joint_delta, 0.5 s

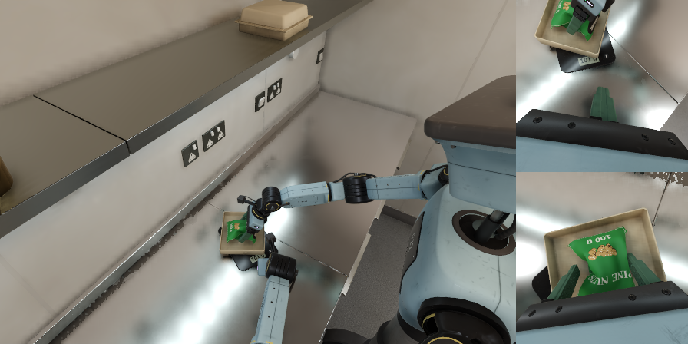R joints 47 18 -57 58 -136 51 5, 613 -132 958, 44 23 -87, 47 -88 1, 85. L joints 51 29 -79 106 -134 58 17, 418 -6 1036, 28 -47 -84, -86 -51 0, 0. Torso joints 509. Camera 228 498 1917, 34 -66 -66, -88 -48 3

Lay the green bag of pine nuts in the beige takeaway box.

R507530504573498548531508 L500500500500500500500501
